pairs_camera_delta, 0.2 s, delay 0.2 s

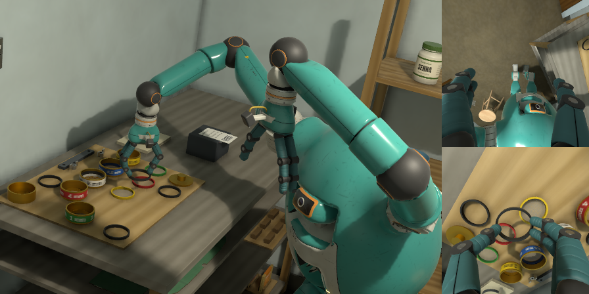R -237 65 2056, -16 91 39, -92 1 -39, 47, tips 0 -33 145, 12 32 146, -12 32 147. L 89 44 1405, -16 91 39, -54 -41 74, 126, tips 0 75 145, 12 -74 147, -12 -74 147. Base. Camera 1774, 15 -91 -39

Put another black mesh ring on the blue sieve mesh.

R: position x=-63 y=-35 z=+66 rotation rx=+0.2 ry=-0.1 rz=+0.1 grip=-15 thumb thumb_x=+0 thumb_y=+7 thumb_z=-1 index index_x=+0 index_y=-5 index_z=-1 middle middle_x=+0 middle_y=-5 middle_z=-1 | L: position x=+0 y=+0 z=+0 | base forward=+0 left=+0 turn_left=+0.0
